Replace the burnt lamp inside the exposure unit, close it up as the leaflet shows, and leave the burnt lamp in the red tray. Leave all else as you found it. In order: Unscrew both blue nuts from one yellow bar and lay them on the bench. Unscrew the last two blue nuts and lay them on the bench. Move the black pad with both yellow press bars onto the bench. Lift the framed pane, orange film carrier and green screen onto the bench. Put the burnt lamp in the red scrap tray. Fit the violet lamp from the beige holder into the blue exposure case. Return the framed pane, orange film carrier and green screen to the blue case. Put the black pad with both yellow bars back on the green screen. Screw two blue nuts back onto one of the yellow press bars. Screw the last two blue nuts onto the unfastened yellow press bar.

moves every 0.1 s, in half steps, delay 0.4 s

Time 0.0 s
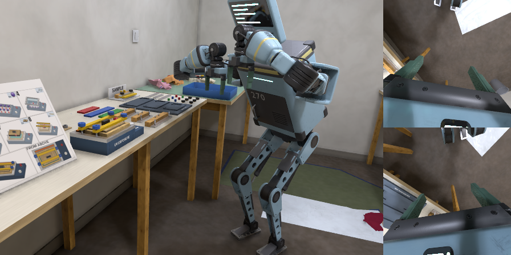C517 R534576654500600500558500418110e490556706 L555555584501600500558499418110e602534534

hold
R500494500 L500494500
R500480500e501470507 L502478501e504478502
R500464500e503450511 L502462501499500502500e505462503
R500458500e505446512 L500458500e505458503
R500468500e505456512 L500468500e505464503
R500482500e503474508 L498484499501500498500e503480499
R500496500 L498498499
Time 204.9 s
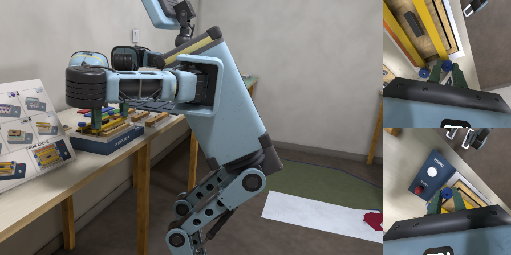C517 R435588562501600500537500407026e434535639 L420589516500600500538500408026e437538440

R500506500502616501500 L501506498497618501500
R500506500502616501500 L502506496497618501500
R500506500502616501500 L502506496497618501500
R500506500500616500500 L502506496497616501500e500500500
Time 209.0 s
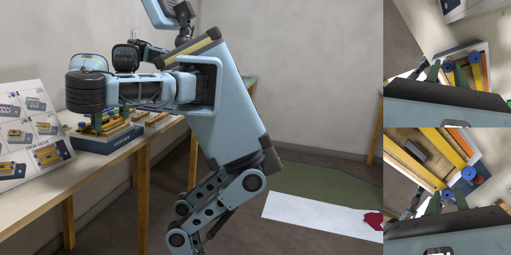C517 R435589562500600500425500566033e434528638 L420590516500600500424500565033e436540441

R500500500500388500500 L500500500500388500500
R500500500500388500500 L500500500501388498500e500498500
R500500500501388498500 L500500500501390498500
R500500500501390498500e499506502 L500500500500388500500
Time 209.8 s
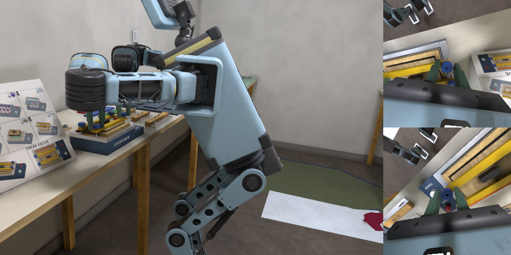C517 R435589562500600500444500417033e434533638 L420590516500600500446500416033e436539441

R500500500500388500500 L500500500502390501500
R500498500500388500500 L500500500501390498500e501494498
R500498500500396500487 L500500500501394498487
R500502500500466500500 L500500500500464500500
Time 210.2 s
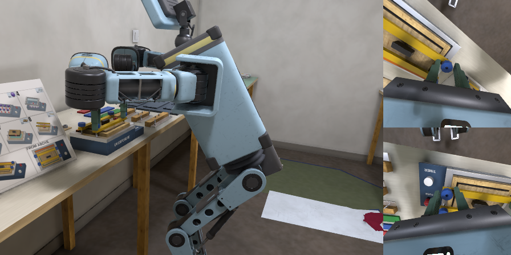C517 R435589562501600500526500403033e433535638 L420590516500600500528500404033e436539441

R501502498500554500500 L500500500500554500500
R501502498500600500500e500490500 L500500500500602500500e501502498
R501502498500612500493 L500500500499612502500
R501502498500614500500 L501500498499612502494
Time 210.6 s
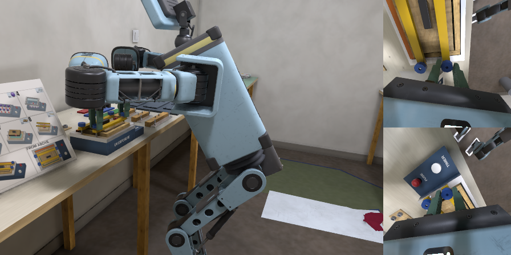C517 R435589562500600500577500436025e433536638 L420590516500600500578500438025e436538441

R501502498499614502504 L503500499500612500500e501502498
R501502498501614503500 L501500498500612500500
R500502500500612500500e502486496 L501500498499612502500
R501502498500612500500 L501500498499612502500
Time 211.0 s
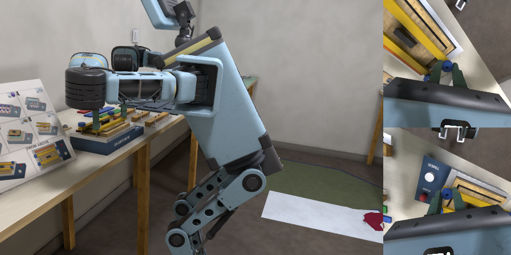C517 R435589562501600500508500400025e434534638 L420590516500600500508500400025e436539441

R501502498500612500500 L501500498499612502500e502500496
R501502498500612500500 L502500496499610502500
R501502498502612501500 L502500496497610501500
R500502500502612501500 L502500496497612501500e499496502
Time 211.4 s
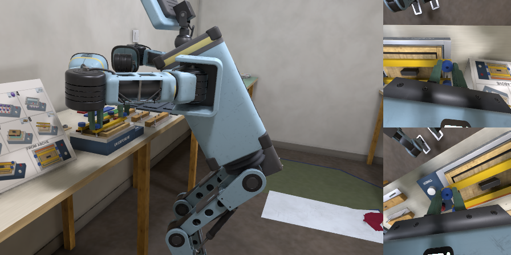C517 R435589562500600500429500429025e434532638 L420590517500600500430500428024e436540441

R500502500499612502500 L500500496499612502500
R500502500501612503500e502486501 L499500497499612502500
R500502500502610501500 L499500497498610504500
R500502500502610501500 L499500497498610504500
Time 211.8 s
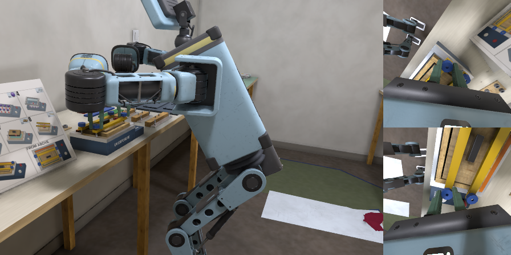C517 R435589562501600500400501507025e434530638 L420590517501600501400500505024e436540441

R500502500502612501500e502484496 L499500497499612502500e501500498
R500502500502612501500 L499500497499612502500
R500502500502612501500 L499500497499612502500
R500502500502612501500 L499500497501612503500e502500501
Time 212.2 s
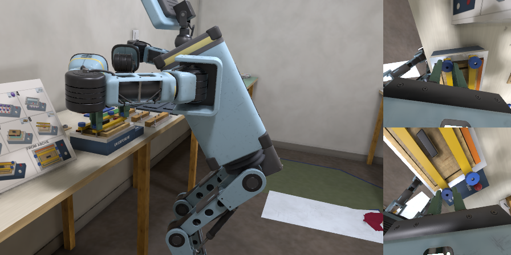C517 R435589562500600500439500580025e434527638 L420590517501600500438500579024e436541441

R500502500502612501500 L499500497501610503500
R500502500502610501500 L498500499501610503500
R500502500502610501500e503480495 L498500499499612502500e499500497
R500502500502612501500 L498500499499612502500
